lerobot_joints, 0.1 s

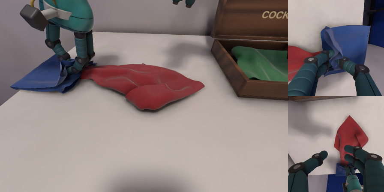R joints 110 43 -91 84 113 -71 -118, 504 -31 160, 2 17 -98, -100 4 -1, 37, tips 0 -28 145, 12 26 146, -12 27 146. L joints 88 51 -84 101 79 -92 -29, 456 201 31, 4 31 -95, 15 94 31, 0, tips 0 4 145, 12 -5 148, -12 -6 147. Torso joints 482. Base. Head 6 41. Camera 192 8 184, 75 8 -66, 10 -99 0
{"right_j1.pos": 110.4, "right_j2.pos": 43.3, "right_j3.pos": -91.4, "right_j4.pos": 83.8, "right_j5.pos": 113.4, "right_j6.pos": -71.4, "right_j7.pos": -118.4, "right_grip.pos": 29, "right_thumb_x.pos": 0.0, "right_thumb_y.pos": -27.5, "right_thumb_z.pos": 145.0, "right_index_x.pos": 11.5, "right_index_y.pos": 26.2, "right_index_z.pos": 146.4, "right_middle_x.pos": -11.5, "right_middle_y.pos": 26.5, "right_middle_z.pos": 146.1, "left_j1.pos": 87.8, "left_j2.pos": 50.9, "left_j3.pos": -84.3, "left_j4.pos": 101.5, "left_j5.pos": 79.2, "left_j6.pos": -91.9, "left_j7.pos": -28.8, "left_grip.pos": 0, "left_thumb_x.pos": 0.0, "left_thumb_y.pos": 4.2, "left_thumb_z.pos": 145.1, "left_index_x.pos": 11.5, "left_index_y.pos": -5.4, "left_index_z.pos": 147.7, "left_middle_x.pos": -11.5, "left_middle_y.pos": -5.6, "left_middle_z.pos": 146.7, "t1.pos": 481.6, "forward.pos": 0.0, "left.pos": 0.0, "turn_left.pos": 0.0, "pan.pos": 5.8, "tilt.pos": 41.3}

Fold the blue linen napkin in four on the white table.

{"right_j1.pos": 110.4, "right_j2.pos": 43.3, "right_j3.pos": -91.4, "right_j4.pos": 83.8, "right_j5.pos": 113.4, "right_j6.pos": -71.4, "right_j7.pos": -118.4, "right_grip.pos": 29, "right_thumb_x.pos": 0.0, "right_thumb_y.pos": -28.0, "right_thumb_z.pos": 145.3, "right_index_x.pos": 11.5, "right_index_y.pos": 26.1, "right_index_z.pos": 146.5, "right_middle_x.pos": -11.5, "right_middle_y.pos": 26.6, "right_middle_z.pos": 146.1, "left_j1.pos": 87.6, "left_j2.pos": 51.3, "left_j3.pos": -83.9, "left_j4.pos": 101.7, "left_j5.pos": 79.4, "left_j6.pos": -91.2, "left_j7.pos": -28.9, "left_grip.pos": 0, "left_thumb_x.pos": 0.0, "left_thumb_y.pos": -5.8, "left_thumb_z.pos": 137.6, "left_index_x.pos": 11.5, "left_index_y.pos": 3.6, "left_index_z.pos": 141.2, "left_middle_x.pos": -11.5, "left_middle_y.pos": 1.4, "left_middle_z.pos": 141.2, "t1.pos": 481.6, "forward.pos": -0.1, "left.pos": 0.0, "turn_left.pos": 0.0, "pan.pos": 5.7, "tilt.pos": 41.3}
